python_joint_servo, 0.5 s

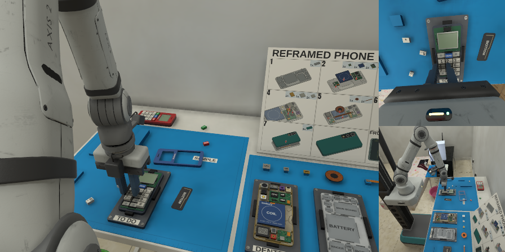R joints -21 34 133 2 13 17, 411 134 38, 0 1 -100, 3 -100 -1, 21. Torso joints 537. Camera 0 -168 518, 80 27 -54, 29 -96 -6
arm.servo_j([-0.361, 0.598, 2.320, 0.027, 0.219, 0.305])
arm.gripper.move(0.021)
torso.move(0.537)

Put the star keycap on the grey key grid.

arm.servo_j([-0.431, 0.615, 2.126, 0.014, 0.395, 0.430])
arm.gripper.move(0.028)
